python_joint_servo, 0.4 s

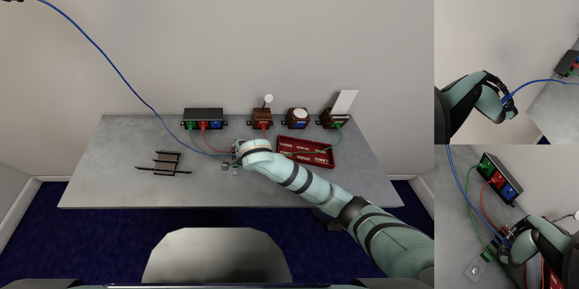R joints 32 28 -46 119 43 -110 93, 429 -76 19, 0 2 -100, 100 6 0, 3, tips 15 27 91, 16 48 90, 5 38 52. L joints -29 131 69 98 132 -93 57, 461 296 462, 1 15 -99, -99 13 1, 5, tips 16 -26 90, 17 -50 91, 6 -38 53. Torso joints 244. Base. Head 0 50. Camera 132 1 556, 54 0 -84, 0 -100 0
right.servo_j([0.562, 0.488, -0.806, 2.075, 0.755, -1.919, 1.626])
right.gripper.move(0.003)
right.move_thumb(0.015, 0.027, 0.091)
right.move_index(0.016, 0.048, 0.090)
right.move_middle(0.005, 0.038, 0.052)
left.servo_j([-0.507, 2.295, 1.206, 1.703, 2.303, -1.625, 1.001])
left.gripper.move(0.005)
left.move_thumb(0.016, -0.026, 0.090)
left.move_index(0.017, -0.050, 0.091)
left.move_middle(0.006, -0.038, 0.053)
torso.move(0.244)
base.move(0.000, 0.000, 0.000)
head.move(-0.002, 0.871)

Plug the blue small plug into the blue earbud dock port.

right.servo_j([0.532, 0.490, -0.775, 2.078, 0.736, -1.934, 1.677])
right.gripper.move(0.000)
right.move_thumb(0.015, 0.037, 0.088)
right.move_index(0.018, 0.038, 0.083)
left.servo_j([-0.506, 2.295, 1.207, 1.703, 2.303, -1.626, 1.001])
left.gripper.move(0.000)
left.move_thumb(0.017, -0.036, 0.086)
left.move_index(0.017, -0.040, 0.086)
